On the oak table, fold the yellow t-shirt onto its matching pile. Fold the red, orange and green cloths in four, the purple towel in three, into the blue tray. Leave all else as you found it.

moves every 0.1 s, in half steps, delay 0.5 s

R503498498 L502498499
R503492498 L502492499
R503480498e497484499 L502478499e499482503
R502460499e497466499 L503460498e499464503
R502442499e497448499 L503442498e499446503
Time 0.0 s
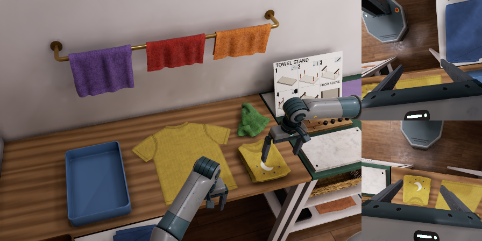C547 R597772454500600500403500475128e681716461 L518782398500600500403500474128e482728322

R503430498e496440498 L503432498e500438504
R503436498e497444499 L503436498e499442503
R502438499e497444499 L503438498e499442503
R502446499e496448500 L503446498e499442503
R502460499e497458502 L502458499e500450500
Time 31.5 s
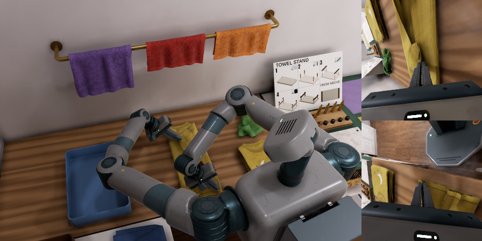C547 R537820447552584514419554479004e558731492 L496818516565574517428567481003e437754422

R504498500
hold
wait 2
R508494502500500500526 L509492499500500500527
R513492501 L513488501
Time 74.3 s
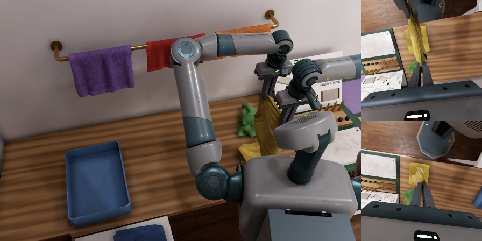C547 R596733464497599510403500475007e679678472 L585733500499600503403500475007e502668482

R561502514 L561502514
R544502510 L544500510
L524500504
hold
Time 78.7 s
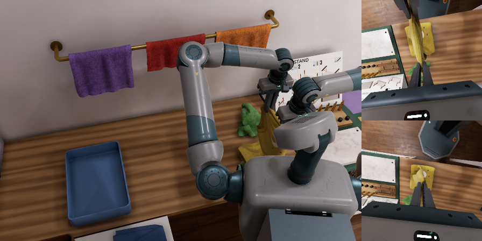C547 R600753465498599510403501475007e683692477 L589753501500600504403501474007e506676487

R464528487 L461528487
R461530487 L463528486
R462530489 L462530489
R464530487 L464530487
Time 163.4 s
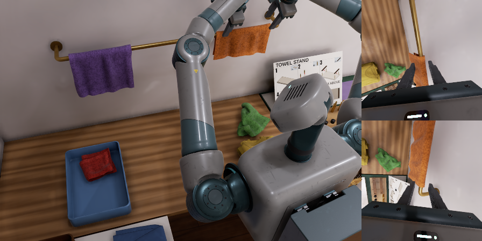C547 R593691572488588547478452585046e671659500 L542691559487588546478452585046e505650456

hold
hold
hold
hold
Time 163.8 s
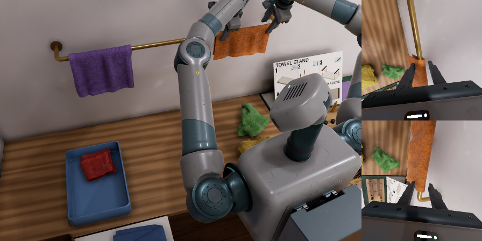C547 R591699577488588547478452585046e669661501 L540699563487588546478452585046e506655459

R500496496
R498494494 L499496491
hold
hold
R498496494
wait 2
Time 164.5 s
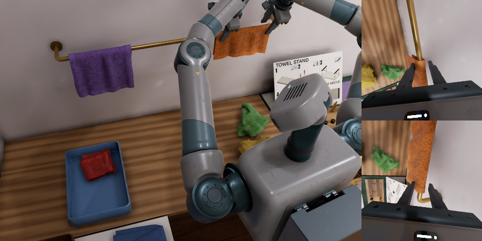C547 R591700577488588547478452585046e669662502 L540700564487588547478452585046e506656459

R500498496500500500497 L500498496500500500497
R500498496500500500496 L500498496500500500496
hold
R498496497500500500497
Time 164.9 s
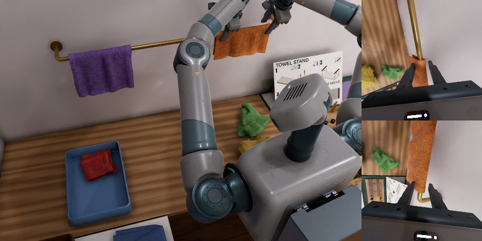C547 R591699577488588547477452585046e669662502 L540699563487588547478452585046e506655459

hold
R498496497500500500497 L497498495502500499497
hold
R500498496500500500497 L497498495500500500497
L498498494500500500500
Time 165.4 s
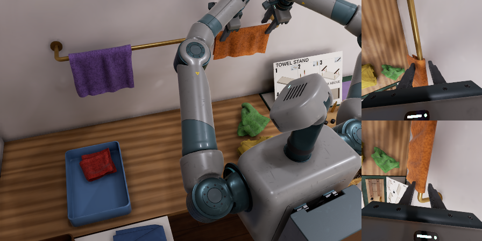C547 R591699577488588547478452585042e670662502 L540699563487588546478452585046e506655459

R500498496502500499497 L500498496500500500497
L500498496
R498496497500500500497 L500498496500500500497
hold
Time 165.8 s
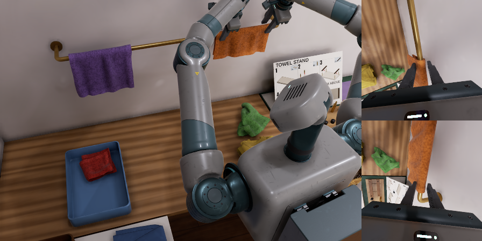C547 R591699577488588547478452585036e669662502 L540699563487587547478452585039e505655459

R498496497501500502497 L500498496500500500497
hold
R499498498503500501497 L498498497500500500497
hold
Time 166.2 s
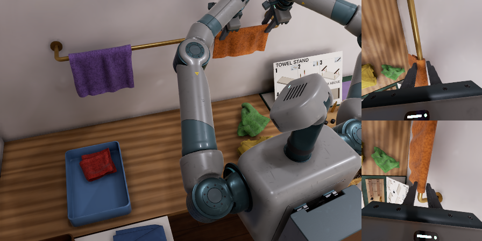C547 R591699577488587547477452585030e669662502 L540699563487588547478452585033e506655459

R499496498500502500500 L498498497502500499497
hold
hold
hold
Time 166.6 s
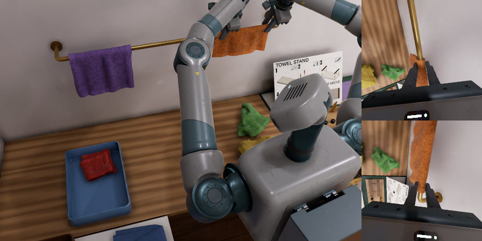C547 R591699577487587547478451585024e670662501 L540699563487588546478452585027e506656459

hold
R498494497 L497494495
R500492496 L498492494
R498490494 L498490494
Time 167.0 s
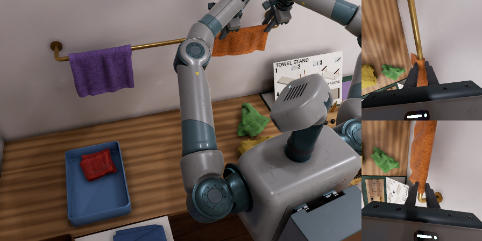C547 R591699577488587547478451585023e670662502 L540699563488588547478452585024e506656459

R500488493 L499488491
R499486491 L499486491
R499486491 L499484491
R499488491 L499486491
R498492494500500500497 L498490494501500502497
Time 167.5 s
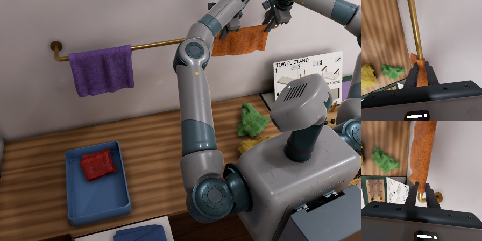C547 R591699577488588547478452585023e669662502 L540699563488588547478452585024e505656459

R500492496500500500496 L498494494
R500492493 L500492493500500500497
R500490493500500500497 L500490493
R500490493 L500490493500500500497
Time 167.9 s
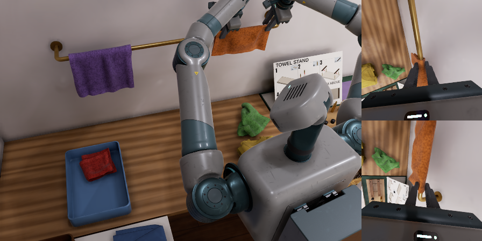C547 R591698576488587547478451585022e670661501 L541698562488588547478452585023e505655458

R500488493500500500497 L501490490
R500488493 L501490490500500500497
R501488490502500499497 L501490490
R501490490 L499490491500500500497
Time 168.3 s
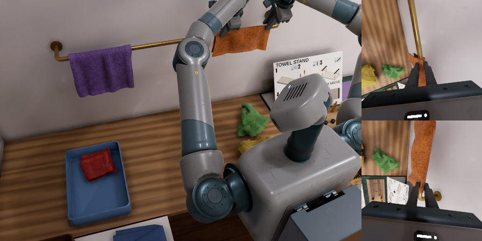C547 R591697576488587547478451585018e670661501 L541697562487588547478452585017e505654458

R499490491502500499497 L499490491
R500490493 L499490491
hold
hold
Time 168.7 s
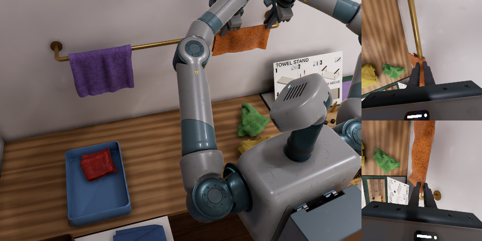C547 R592695575488587547478452585012e670660501 L541695561487588547478452585012e505653458

hold
hold
R498496497500500500497 L500498496502500499497
hold
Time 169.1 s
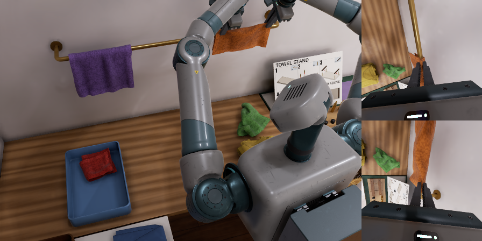C547 R592694574488587547478451584006e670660501 L541694560487588546478452585010e505652457

hold
L498498494500500500500
L498498494500500500497
R500498496500500500504 L498498494500500500504
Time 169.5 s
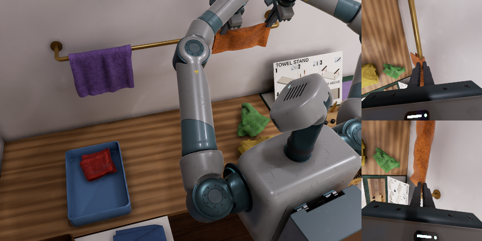C547 R592694574488587547478451584006e670660500 L541694560487588546478452585010e505652457

L500498496500500500504
hold
hold
hold
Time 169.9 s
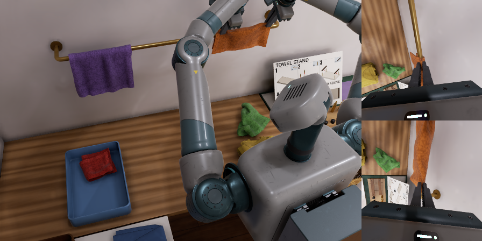C547 R592694574488587547478451584005e670660500 L541694560488587547478451585007e505652457

hold
hold
hold
R503474482 L502474480
